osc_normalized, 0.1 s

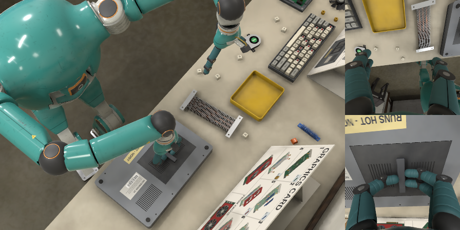R 533 95 828, 1 0 -100, -20 98 0, 10, tips 0 -15 128, 12 12 129, -12 12 130. L 457 402 1002, 0 0 -100, 0 -100 0, 126, tips 0 75 145, 12 -74 147, -12 -74 147. Base. Camera 947 -179 2123, -36 26 -90, 65 76 -3

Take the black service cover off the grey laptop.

[0.000, 0.000, 0.000, 0.000, 0.000, 0.000, 1.00, 0.000, 0.009, -0.001, 0.000, -0.014, -0.001, 0.000, -0.013, 0.000, 0.000, 0.000, 0.000, 0.000, 0.000, 0.000, -1.00, 0.000, 0.000, 0.000, 0.000, 0.000, 0.000, 0.000, 0.000, 0.000, 0.000, 0.000, 0.000]
